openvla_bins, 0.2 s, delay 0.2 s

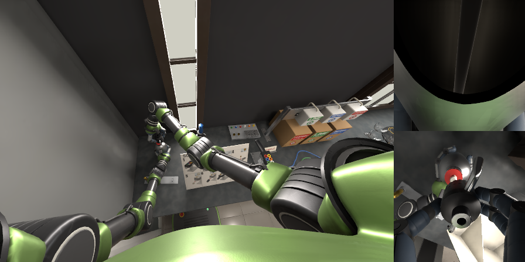R -247 44 844, 3 55 84, 65 -65 40, 39, tips 0 -28 144, 12 28 146, -12 29 146. L -275 120 1027, -34 -64 69, 94 -29 19, 37, tips 0 29 144, 12 -23 144, -12 -26 145. Base. Camera 974, 0 -55 -84

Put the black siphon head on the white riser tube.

127 132 135 128 128 128 49 128 128 128 128 128 128 128 128 128 128 128 128 128 128 128 44 128 128 128 128 128 128 128 128 128 128 128 128
